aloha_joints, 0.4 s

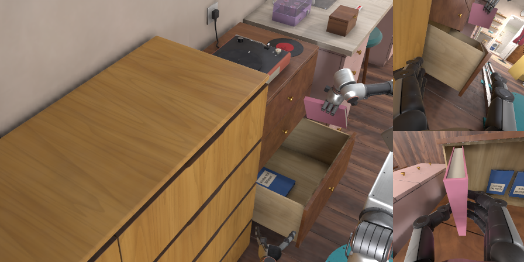R joints 103 85 -98 133 71 -99 -48, 469 -531 484, 21 -34 -92, 0 94 -35, 17, tips 0 -14 142, 23 20 146, 0 20 146, -23 20 146. L joints -8 19 -14 108 99 -58 28, 433 59 207, 25 -97 -7, -91 -25 33, 126, tips 0 76 145, 23 -74 147, 0 -74 147, -23 -74 147. Torso joints 261. Base. Camera 46 1255 1796, 42 -64 -65, -84 -55 0
[-0.139, 0.335, -0.246, 1.882, 1.722, -1.007, 0.483, 1.00, 0.000, 0.076, 0.145, 0.023, -0.074, 0.147, 0.000, -0.074, 0.147, -0.023, -0.074, 0.147, 1.789, 1.491, -1.707, 2.315, 1.236, -1.725, -0.829, 0.13, 0.000, -0.014, 0.142, 0.023, 0.020, 0.146, 0.000, 0.020, 0.146, -0.023, 0.020, 0.146, 0.261, 0.000, 0.000, 0.000]

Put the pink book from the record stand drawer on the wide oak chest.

[-0.139, 0.334, -0.246, 1.881, 1.722, -1.007, 0.482, 1.00, 0.000, 0.076, 0.145, 0.023, -0.074, 0.147, 0.000, -0.074, 0.147, -0.023, -0.074, 0.147, 2.006, 1.425, -1.626, 2.348, 1.440, -1.937, -0.825, 0.01, 0.000, 0.004, 0.133, 0.023, 0.009, 0.142, 0.000, 0.009, 0.142, -0.023, 0.009, 0.142, 0.262, 0.000, 0.000, 0.000]
